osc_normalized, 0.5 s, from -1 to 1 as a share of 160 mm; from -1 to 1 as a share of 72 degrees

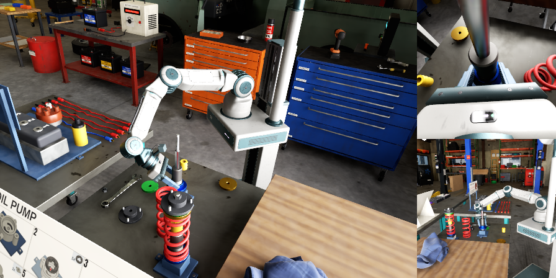R 486 343 101, -70 32 -64, 42 91 0, 54. Base. Camera 772 1218 868, -36 -77 -52, -92 38 7

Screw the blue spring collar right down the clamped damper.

[0.002, -0.004, -0.001, 0.001, 0.002, -0.561, 0.08, 0.000, 0.000, 0.000]
